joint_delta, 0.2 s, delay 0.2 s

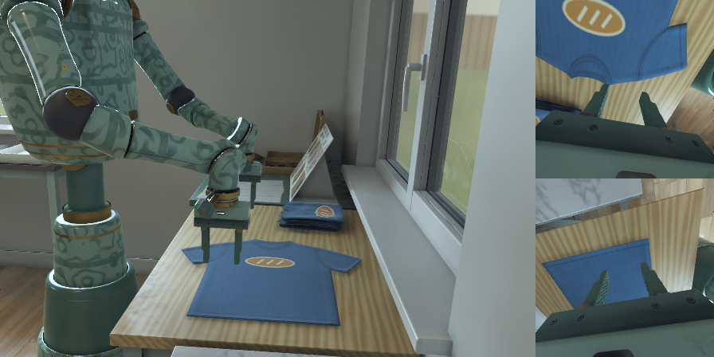R joints 32 36 -55 75 75 -88 -34, 422 -288 137, -1 0 -100, -100 0 1, 54. L joints 33 9 -53 67 61 -99 -17, 422 87 133, 0 0 -100, -100 -1 0, 54. Torso joints 560. Base. Camera 553 -1169 551, -4 96 -26, 100 5 4

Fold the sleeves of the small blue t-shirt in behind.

R502509498517503495511500 L496503511523500480511500 T459 B500500500
